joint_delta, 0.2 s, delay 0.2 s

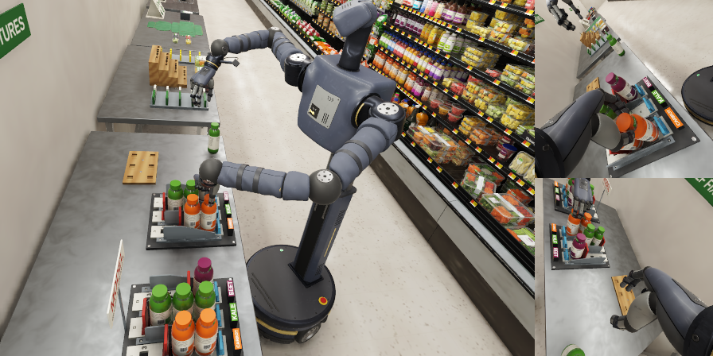R joints 75 111 -78 124 102 -49 -15, 370 -430 322, 0 0 -100, 91 42 0, 57, tips 15 11 124, 24 83 126, 7 83 126, -10 40 66, -21 39 60. L joints 71 19 -85 69 110 -66 -71, 533 -6 175, 0 -2 -100, 36 93 -1, 32, tips 15 -23 124, 24 -70 125, 7 -71 125, -10 -43 56, -22 -42 51. Torso joints 873. Base. Camera 944 759 921, -52 -62 -59, -82 54 16

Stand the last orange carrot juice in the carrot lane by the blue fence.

R500500500500500500500502t500499500i500501500m500501500r500500500l500500500 L500500500501499501501511t500508500i501492500m500492500r500500501l500500501 B500500500
